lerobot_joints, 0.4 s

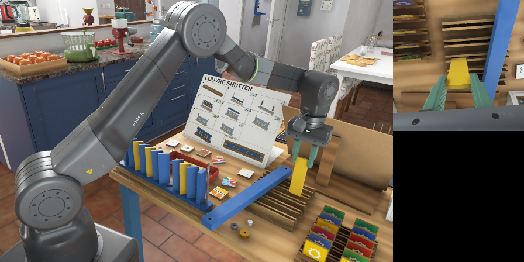R joints 38 54 52 0 74 -25, 538 -452 979, 0 0 -100, 21 98 0, 35. Torso joints 479. Base. Camera -245 -451 1429, 82 35 -45, 41 -91 3
{"j1.pos": 37.7, "j2.pos": 54.3, "j3.pos": 51.6, "j4.pos": 0.0, "j5.pos": 74.1, "j6.pos": -25.4, "grip.pos": 32, "t1.pos": 479.0, "forward.pos": 0.0, "left.pos": 0.0, "turn_left.pos": 0.0}

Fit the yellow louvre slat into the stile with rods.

{"j1.pos": 33.0, "j2.pos": 42.8, "j3.pos": 64.7, "j4.pos": -0.1, "j5.pos": 72.4, "j6.pos": -29.1, "grip.pos": 26, "t1.pos": 479.0, "forward.pos": 0.0, "left.pos": 0.0, "turn_left.pos": 0.0}
